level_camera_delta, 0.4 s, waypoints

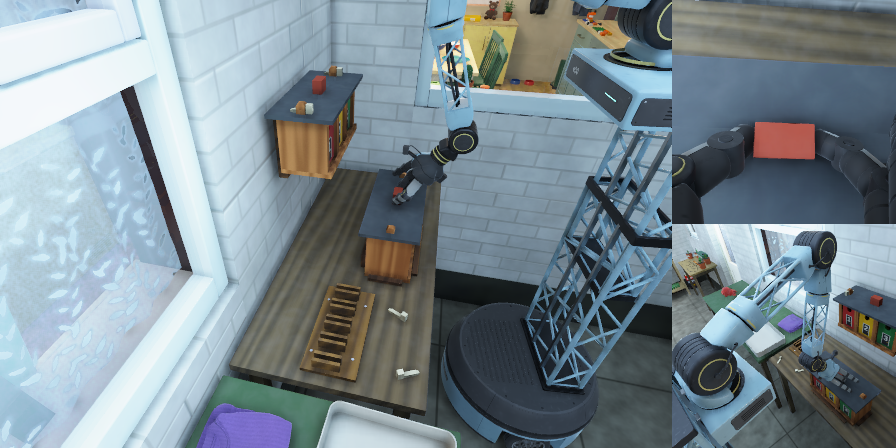R 207 697 1073, -55 82 17, 26 -3 97, 42, tips 0 -34 175, 30 102 174, 0 31 177, -30 101 174. Base. Camera 923, 0 61 79, 100 0 0

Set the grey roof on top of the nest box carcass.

R501513500500500500485t500515496i500503498m500478493r500499500 B500500500
